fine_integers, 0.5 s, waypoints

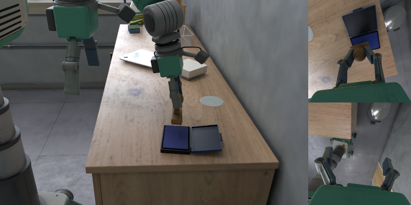R 401 -255 256, 0 0 -100, 0 -100 0, 116. L 577 -54 114, 20 -1 -98, -8 -100 0, 26. Base. Camera 563 -735 468, -6 88 -47, 100 7 1
40052,-25486,25596,-31405,3,24,11600,57685,-5377,11374,31162,-1267,3216,2572,0,0,0

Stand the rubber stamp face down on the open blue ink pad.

40089,-25446,25630,-31407,3,28,11600,57900,-7488,9119,31003,-2026,3203,1607,4,3,-1
